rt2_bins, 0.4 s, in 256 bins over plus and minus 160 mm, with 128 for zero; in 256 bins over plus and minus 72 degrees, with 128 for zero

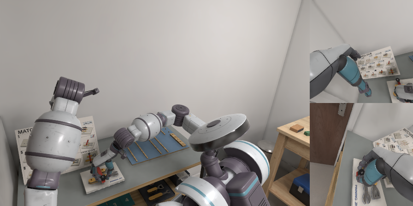R 622 267 72, -1 0 -100, 60 80 0, 20, tips 23 38 153, 34 77 155, 9 78 154. L 659 397 449, 24 -8 -97, -97 -4 -24, 119, tips 22 14 152, 30 -130 154, 6 -130 154. Base. Camera -163 690 884, 64 -65 -40, -70 -71 3

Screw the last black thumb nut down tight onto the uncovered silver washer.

0 128 128 128 128 128 56 244 127 128 129 128 128 128 128 128 128 128 128 128 128 128 128 0 128 128 128 128 128 128 128 128 128 128 128 128
